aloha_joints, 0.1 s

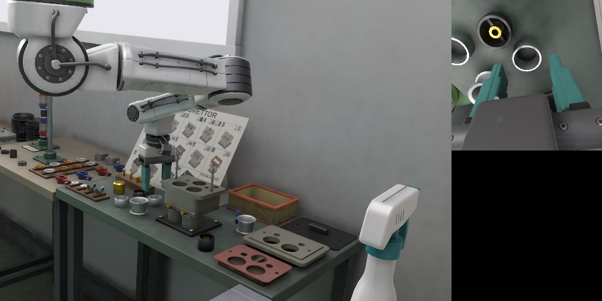R joints 24 88 -114 116 77 -69 19, 761 194 862, 0 0 -100, 97 -25 0, 52. Torso joints 435. Base. Camera -104 -782 1306, 75 62 -24, 65 -75 8
[0.418, 1.540, -1.988, 2.022, 1.346, -1.209, 0.333, 0.56, 0.435, 0.000, 0.000, 0.000]

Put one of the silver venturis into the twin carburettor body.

[0.416, 1.534, -1.992, 2.015, 1.341, -1.208, 0.336, 0.56, 0.434, 0.000, 0.000, 0.000]
